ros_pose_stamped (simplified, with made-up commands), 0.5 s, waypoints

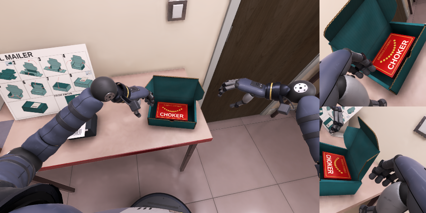R 551 -203 163, 5 45 -89, 46 78 42, 51, tips 15 13 124, 21 80 126, 4 80 126, -13 81 121, -27 83 109. L 471 126 138, -4 -12 -99, -86 51 -3, 56, tips 15 -12 124, 21 -83 125, 4 -84 125, -12 -84 122, -27 -83 111. Base. Head 9 54. Camera 123 11 661, 57 9 -81, 15 -99 0
right_pose: {position: {x: 0.5512, y: -0.2026, z: 0.1630}, orientation: {x: -0.239, y: -0.943, z: -0.229, w: 0.031}}
right_gripper: {position: 0.0515}
right_thumb: {thumb_x: 0.0148, thumb_y: 0.0133, thumb_z: 0.1244}
right_index: {index_x: 0.0213, index_y: 0.0797, index_z: 0.1256}
right_middle: {middle_x: 0.0043, middle_y: 0.0799, middle_z: 0.1255}
right_ring: {ring_x: -0.0128, ring_y: 0.0807, ring_z: 0.1214}
right_little: {little_x: -0.0274, little_y: 0.0827, little_z: 0.1091}
left_pose: {position: {x: 0.4713, y: 0.1257, z: 0.1379}, orientation: {x: 0.491, y: -0.869, z: 0.042, w: 0.044}}
left_gripper: {position: 0.0564}
left_thumb: {thumb_x: 0.0151, thumb_y: -0.0122, thumb_z: 0.1243}
left_index: {index_x: 0.0206, index_y: -0.0835, index_z: 0.1254}
left_middle: {middle_x: 0.0042, middle_y: -0.0837, middle_z: 0.1251}
left_ring: {ring_x: -0.0120, ring_y: -0.0841, ring_z: 0.1219}
left_little: {little_x: -0.0266, little_y: -0.0829, little_z: 0.1109}
base: {forward: 0.0000, left: 0.0000, turn_left: 0.000}
head: {pan: 0.149, tilt: 0.950}

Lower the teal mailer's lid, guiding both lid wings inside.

right_pose: {position: {x: 0.5989, y: -0.1500, z: 0.1730}, orientation: {x: -0.276, y: -0.927, z: -0.238, w: 0.085}}
right_gripper: {position: 0.0518}
right_thumb: {thumb_x: 0.0149, thumb_y: 0.0129, thumb_z: 0.1244}
right_index: {index_x: 0.0213, index_y: 0.0799, index_z: 0.1256}
right_middle: {middle_x: 0.0044, middle_y: 0.0800, middle_z: 0.1255}
right_ring: {ring_x: -0.0127, ring_y: 0.0809, ring_z: 0.1214}
right_little: {little_x: -0.0274, little_y: 0.0829, little_z: 0.1090}
left_pose: {position: {x: 0.5628, y: 0.1900, z: 0.1679}, orientation: {x: 0.308, y: -0.925, z: 0.210, w: 0.080}}
left_gripper: {position: 0.0518}
left_thumb: {thumb_x: 0.0151, thumb_y: -0.0128, thumb_z: 0.1243}
left_index: {index_x: 0.0206, index_y: -0.0797, index_z: 0.1254}
left_middle: {middle_x: 0.0042, middle_y: -0.0805, middle_z: 0.1251}
left_ring: {ring_x: -0.0120, ring_y: -0.0808, ring_z: 0.1219}
left_little: {little_x: -0.0272, little_y: -0.0829, little_z: 0.1089}
base: {forward: 0.0003, left: 0.0000, turn_left: 0.000}
